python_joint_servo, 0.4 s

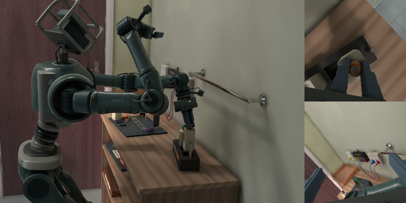R joints 92 34 -23 122 -103 77 54, 370 -66 606, 61 79 -7, 74 -60 -31, 110. L joints 83 -3 -70 57 -107 83 0, 571 -106 192, 19 -29 -94, -84 -54 0, 19. Torso joints 379. Base. Camera -46 -1569 689, 28 93 -24, 96 -27 5
right.servo_j([1.599, 0.592, -0.403, 2.136, -1.801, 1.343, 0.949])
right.gripper.move(0.110)
left.servo_j([1.454, -0.061, -1.223, 0.993, -1.867, 1.443, -0.003])
left.gripper.move(0.019)
torso.move(0.379)
base.move(0.000, 0.000, 0.000)

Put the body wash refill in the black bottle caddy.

right.servo_j([1.600, 0.593, -0.403, 2.137, -1.801, 1.344, 0.950])
left.servo_j([1.420, -0.059, -1.247, 1.000, -1.886, 1.416, 0.010])
left.gripper.move(0.016)
